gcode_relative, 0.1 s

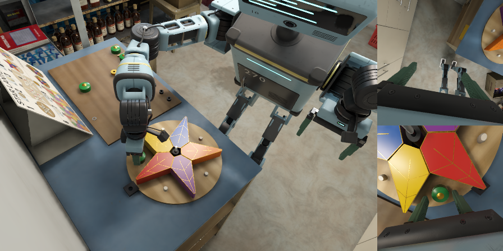R 635 -192 42, 1 0 -100, 81 59 0, 58. L 377 251 238, 0 0 -100, 0 -100 0, 110. Base. Camera 934 151 784, -53 -30 -79, -59 80 9

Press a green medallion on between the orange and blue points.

T1 G91 G1 X-2.3 Y-9.2 Z10.2
